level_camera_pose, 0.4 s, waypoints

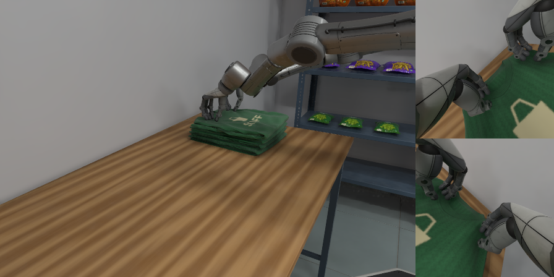R 107 390 1389, -8 100 3, -94 -9 33, 14, tips 16 36 134, 25 66 135, 7 66 135, -11 66 132. L 25 392 1259, -6 100 6, 73 9 -68, 13, tips 16 -36 133, 25 -65 135, 7 -65 135, -12 -66 131. Base. Camera 475, 0 36 93, 100 0 0
R527597597492600503406491533014t500500500i500500500m500500500r500500500 L506598565494600506573509432013t500500500i500500500m500500500r500500500 B500500500

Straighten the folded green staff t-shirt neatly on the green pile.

R527598597492600503406491533006t501508498i499498499m500498499r500495500 L506599565494600506573508432000t501489498i500507498m500504498r500505500
